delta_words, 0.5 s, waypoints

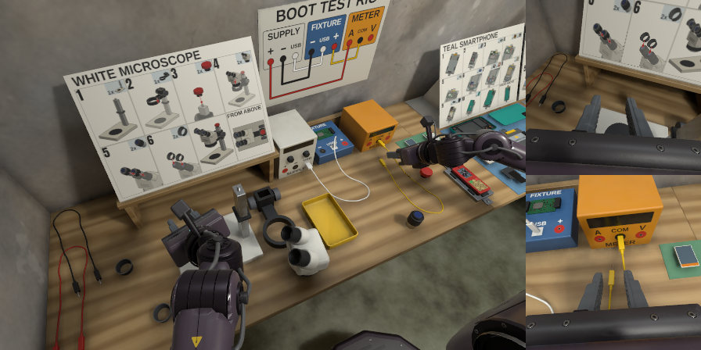R 420 687 660, -26 71 66, 93 0 37, 29. L -180 536 325, -52 50 69, 80 0 61, 34. Base. Camera 762, -1 77 64, 100 1 0

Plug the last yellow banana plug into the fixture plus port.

R left 1 down 6 near 16 ccw 1 L right 0 tipaway 0 B499499500
